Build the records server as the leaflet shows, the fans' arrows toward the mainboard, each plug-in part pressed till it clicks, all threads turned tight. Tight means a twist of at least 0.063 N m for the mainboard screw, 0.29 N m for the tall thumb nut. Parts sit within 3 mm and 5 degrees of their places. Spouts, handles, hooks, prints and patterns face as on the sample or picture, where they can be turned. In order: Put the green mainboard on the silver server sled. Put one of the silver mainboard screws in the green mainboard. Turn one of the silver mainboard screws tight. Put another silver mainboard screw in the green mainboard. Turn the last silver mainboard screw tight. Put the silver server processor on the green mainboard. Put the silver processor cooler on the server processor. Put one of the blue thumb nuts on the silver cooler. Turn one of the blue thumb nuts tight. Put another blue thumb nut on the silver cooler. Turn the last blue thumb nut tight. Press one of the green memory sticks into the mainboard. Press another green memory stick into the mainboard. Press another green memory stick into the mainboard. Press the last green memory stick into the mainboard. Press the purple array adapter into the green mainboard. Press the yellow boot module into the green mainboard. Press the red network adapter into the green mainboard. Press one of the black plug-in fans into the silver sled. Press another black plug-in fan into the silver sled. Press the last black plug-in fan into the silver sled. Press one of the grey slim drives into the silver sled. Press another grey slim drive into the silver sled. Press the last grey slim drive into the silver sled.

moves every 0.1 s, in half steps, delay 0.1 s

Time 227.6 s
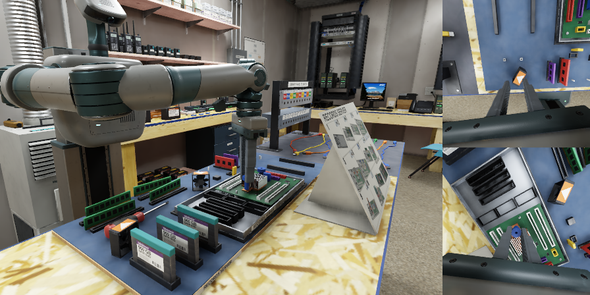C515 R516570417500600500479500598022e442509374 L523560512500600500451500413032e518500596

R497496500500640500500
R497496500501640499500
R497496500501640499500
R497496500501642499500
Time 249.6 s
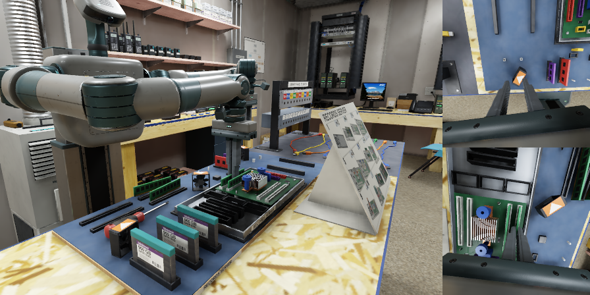C515 R508576436500600500419500559003e445514379 L523560512500600500451500413032e518500596

hold
R497498500500500500510 L497498500500500500481
R497500500 L497498500
hold
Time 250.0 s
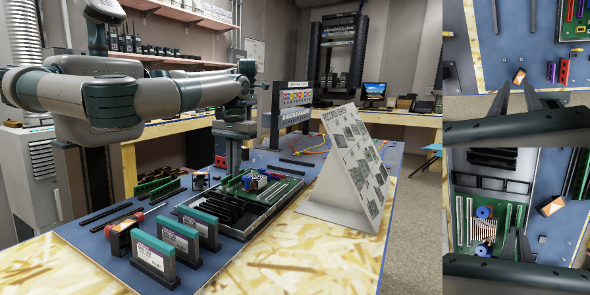C515 R508576436500600500419500559014e445514379 L523560512500600500451500413024e518500597

R497496500
R497482500
R494464497 L494498497499498499500
R480440483 L486498486499488499500
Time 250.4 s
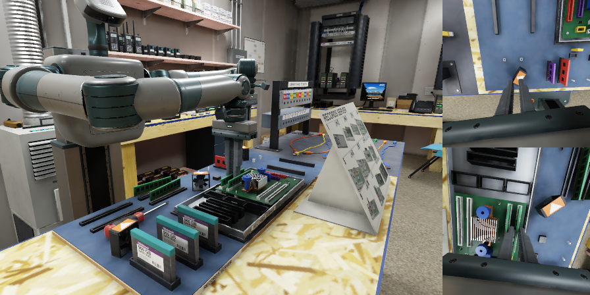C515 R508576436500600500419500559013e445514379 L523560512499600500451500413013e518500597

R461426463 L475500469500476500500
R436436434 L453500437500464500500
R413460414 L432502407500458500500e555462402
R401482399 L416502386500452500500e564454368
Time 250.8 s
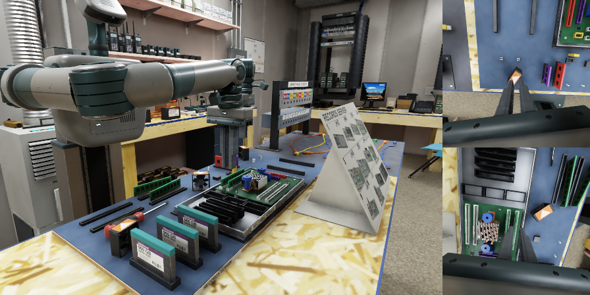C515 R503565431500600500419500559013e441508373 L520560508500600500461499408013e521498592

R395492396 L408504377500448500500e562446346
R392496396 L406504376500444500500
R392496396 L405504375500442500500
R392496396 L405504375499440501500
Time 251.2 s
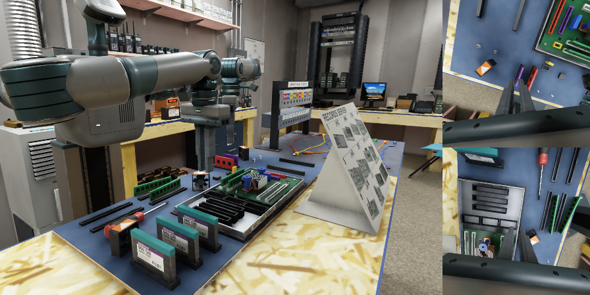C515 R486563413501600500419500559013e424508356 L505561487500600500490500401013e531489568

R392496396 L405504375499438501500e519464314
R394498397 L405506375499438501500e503466312
R394498397 L405504375499438501500e488466313
R394498397 L404504373497438500500
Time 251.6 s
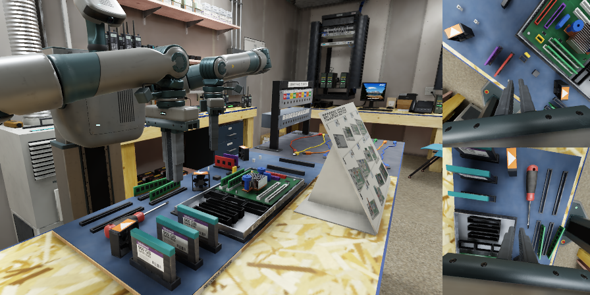C515 R468562395501600500419500559013e403509342 L490562466500600501525500403013e536482535

R395496396 L405504375497440500500
R395496396 L405504375497442500500
R395496399 L408506375499444501500e444488340
R398496401 L409510379499446501500
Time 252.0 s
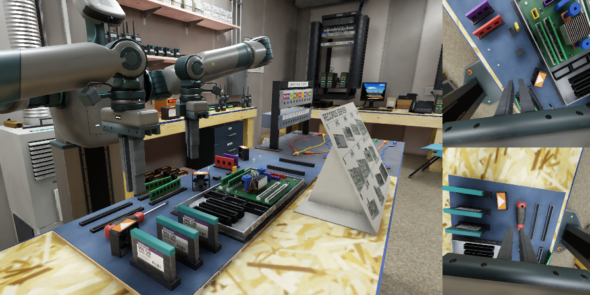C515 R451562377501600501419500559013e378510334 L474563444501600500557500418013e531478504

R406496410 L416516389499450501500
R427496429 L439524417497456500500
R450496451 L461530449497462500500
R473496476 L485524479497474500500
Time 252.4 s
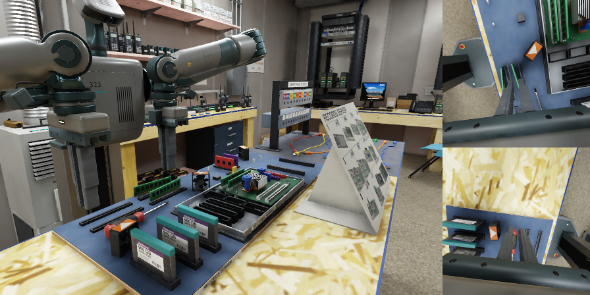C515 R434562361501600501419500559013e356510332 L460566424500600501579500439013e520477480

hold
R497498500
hold
hold
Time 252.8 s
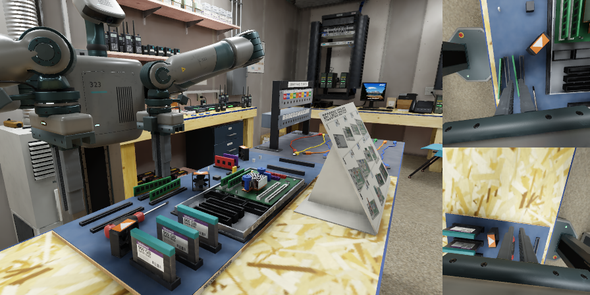C515 R431562357500600500419500559013e352510332 L458569421500600500586500448013e518478476

hold
hold
hold
R501498507 L503498506
hold
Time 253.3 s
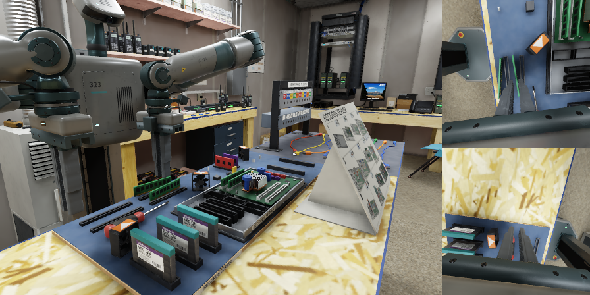C515 R431562357500600500419500559013e352510332 L458569421500600500586500448013e518478476

hold
hold
hold
L503514506
L504528510
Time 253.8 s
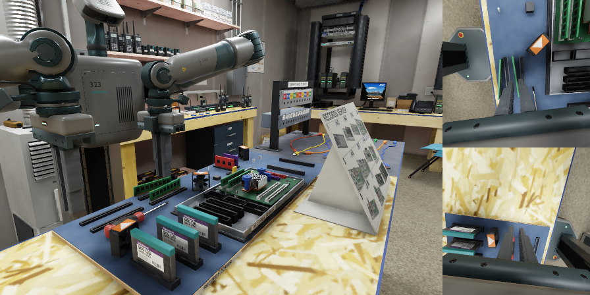C515 R431562358500600500419500559013e352510332 L458569421500600500586500448013e519478477

L506542511
L504546510
L501544507e503528492
L499536504e500522492
